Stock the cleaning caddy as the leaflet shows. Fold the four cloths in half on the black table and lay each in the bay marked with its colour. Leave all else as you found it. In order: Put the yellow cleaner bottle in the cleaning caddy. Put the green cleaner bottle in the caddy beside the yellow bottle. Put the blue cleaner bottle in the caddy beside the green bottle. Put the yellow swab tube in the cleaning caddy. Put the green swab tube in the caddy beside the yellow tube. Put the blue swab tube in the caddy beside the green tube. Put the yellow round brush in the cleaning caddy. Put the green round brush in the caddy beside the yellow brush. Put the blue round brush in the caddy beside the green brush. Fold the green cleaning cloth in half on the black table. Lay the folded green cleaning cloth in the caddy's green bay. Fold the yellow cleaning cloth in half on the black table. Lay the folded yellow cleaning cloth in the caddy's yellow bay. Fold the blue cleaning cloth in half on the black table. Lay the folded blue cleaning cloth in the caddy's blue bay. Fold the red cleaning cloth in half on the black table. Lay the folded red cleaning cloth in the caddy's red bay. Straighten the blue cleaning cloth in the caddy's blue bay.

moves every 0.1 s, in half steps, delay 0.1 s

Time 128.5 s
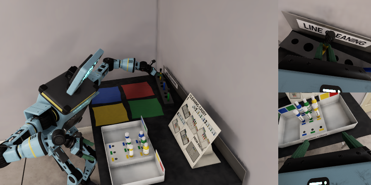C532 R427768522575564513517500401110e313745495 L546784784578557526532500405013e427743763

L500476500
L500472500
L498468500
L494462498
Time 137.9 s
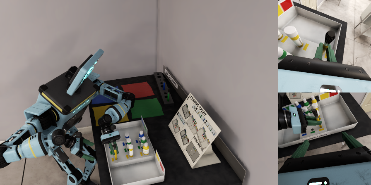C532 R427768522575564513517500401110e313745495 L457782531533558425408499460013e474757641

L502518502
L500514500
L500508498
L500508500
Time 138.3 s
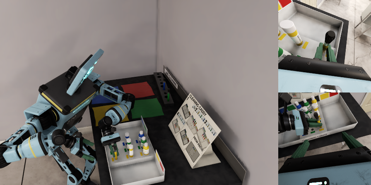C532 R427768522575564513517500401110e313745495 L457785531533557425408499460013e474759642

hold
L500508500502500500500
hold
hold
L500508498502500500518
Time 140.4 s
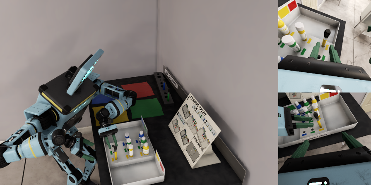C532 R427768522575564513517500401110e313745495 L452775541533558425408500460031e476756646

L502446556500494500500
L526460564500490500500
L546476570500486500500
L560488576500484502500
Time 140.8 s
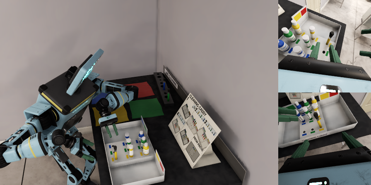C532 R427768522576564513517500401110e313745495 L455764554537557427411500455031e480749653

L566492578500482502500
L568496580500482500500
L566496580500482500500
L566494580500480500500
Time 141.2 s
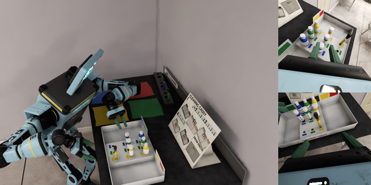C532 R427768522576564513517500401110e313745495 L469763572546557432417499444031e485749670

L566492580502480500500
L564496582502480500500
L562496584500480500500
L559500586500480500500
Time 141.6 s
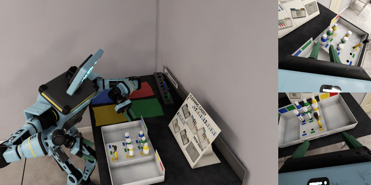C532 R427768522576564513517500401110e313745495 L484761590556558440427499432031e486748689

L555500588500480500497
L555502590500480500497
L555502590502480500500
L553502590502478500500
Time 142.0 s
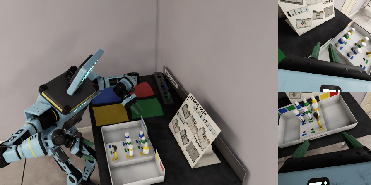C532 R427768522576564513517500401110e313745495 L496761610564558449438499422028e482749708

L553502590500478500500
L553502590500480500500
L553502592500480500500
L553502592500478500500
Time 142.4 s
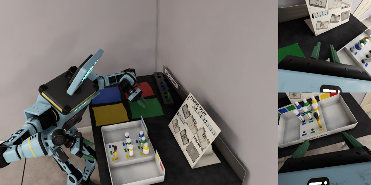C532 R427768522576564513517500401110e313745495 L507762630571558460451499413028e475749725

L551502592500478500500
L551504590500478500500
L549506592502478500500
L545514592502478500500
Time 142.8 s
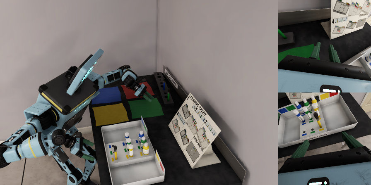C532 R427768522576564513517500401110e313745495 L518763650577558472466499406028e465749739

L539522594500476500500
L535526594500474498500
L533530596500474498500
L531534596500474500500
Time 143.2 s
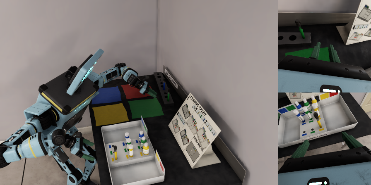C532 R427768522576564513517500401110e313745495 L526767668580557485482500402028e455748748

L529534592500474500500
L532536578500478500500
L538540558500484500500
L544546534500490500500
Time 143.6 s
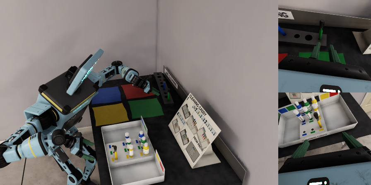C532 R427768522576564513517500401110e313745495 L534776690582558501502499400028e447746754

L544546514
L536536506
L522522502
L510510500
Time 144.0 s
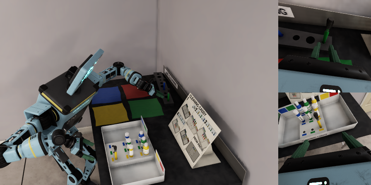C532 R427768522575564513517500401110e313745495 L542784693582558503504499400028e449748753

hold
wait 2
L506500500
L514500500
L526500500500498500500
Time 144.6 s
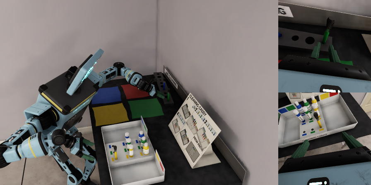C532 R427768522575564513517500401110e313745495 L543785693582558503504500400028e450748752

L536500502
L540502502502500500500
L538502502
L528500502
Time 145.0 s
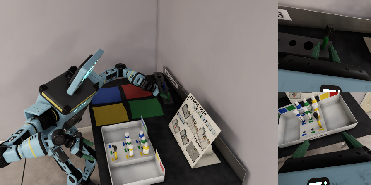C532 R427768522575564513517500401110e313745495 L551786693582558504505500400028e454750749

L518500500e512496492
hold
L502498500
hold
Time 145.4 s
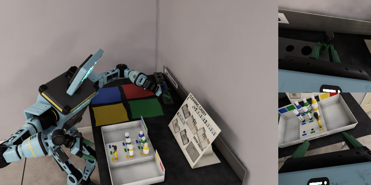C532 R427768522575564513517500401110e313745495 L555785693582557504505500400028e456750747

L500500502
hold
hold
L500500500500500500492
hold
